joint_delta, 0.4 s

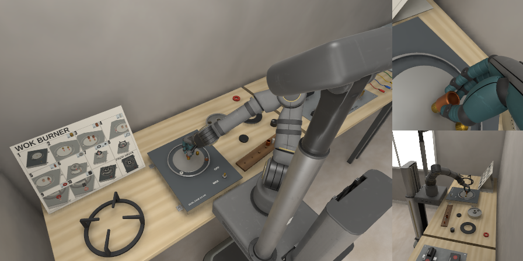R joints 55 44 85 136 76 -48 -80, 423 133 90, 0 7 -100, 100 0 0, 13, tips 12 25 105, 21 51 106, 6 51 105. Torso joints 578. Base. Camera -193 494 938, 59 -39 -71, -55 -83 -1

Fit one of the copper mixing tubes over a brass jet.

R472518450507435507550487t503515495i497490496m500494498 B500500500
